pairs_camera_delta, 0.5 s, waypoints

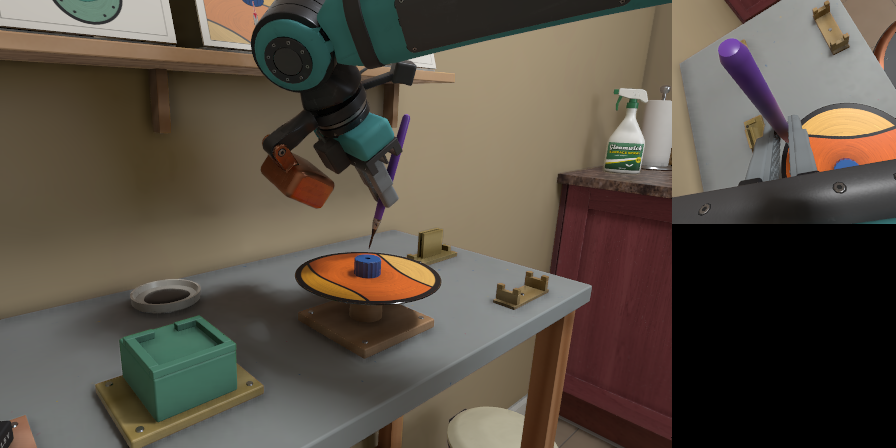R 62 -40 611, 43 66 61, 50 39 -77, 10. Camera 265, 2 -97 -25

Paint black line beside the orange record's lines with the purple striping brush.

position x=+1 y=+9 z=+1 grip=-10
